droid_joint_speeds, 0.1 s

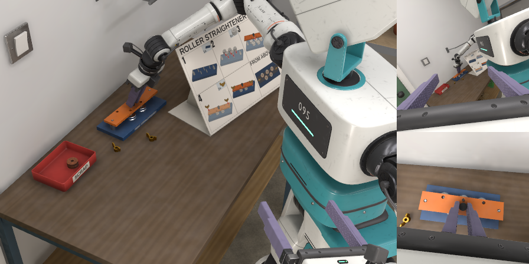R joints 45 96 -68 100 -115 55 70, 387 -638 71, 26 -34 -90, -79 -61 0, 19. L joints -1 57 32 114 -29 91 -65, 288 242 405, -8 -99 -7, -97 9 -23, 128. Torso joints 383. Base. Camera 701 837 1157, -27 -73 -63, -94 34 0

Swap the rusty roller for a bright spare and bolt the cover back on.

[-0.03, -0.03, -0.03, -0.03, -0.04, -0.06, 0.03, 1.00, 0.00, 0.00, 0.00, 0.00, 0.00, 0.00, 0.00, 0.00, 0.000, 0.000, 0.000, 0.00]
